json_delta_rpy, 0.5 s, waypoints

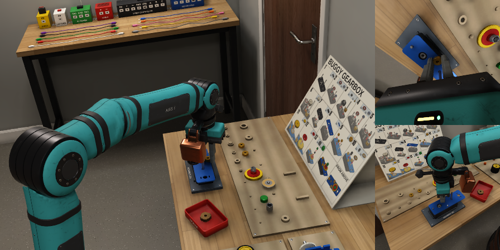R 672 -137 64, 0 -1 -100, 2 -100 1, 20. Camera -427 -597 928, 77 36 -53, 37 -93 -10

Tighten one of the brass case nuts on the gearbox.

{"arm": {"position": {"x": -0.3, "y": 0.2, "z": -0.6}, "rotation": {"roll": 0.6, "pitch": 0.0, "yaw": 57.5}, "grip": 0.32}}
